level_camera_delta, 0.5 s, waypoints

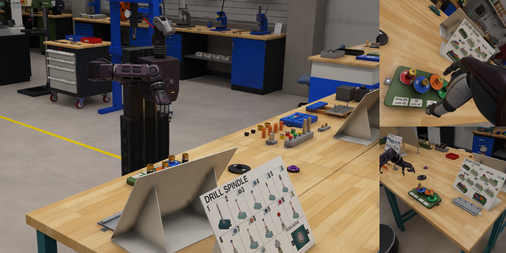R -93 575 2032, 0 100 -1, 44 -1 -90, 48, tips 13 -2 104, 13 81 105, 5 37 62, -8 34 55, -18 33 50. Base. Camera 1671, 0 29 96, 100 -2 0

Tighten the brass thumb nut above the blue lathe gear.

R499494503501499500499t500501499i500499499m500500499r500500499l501500499 B500500500
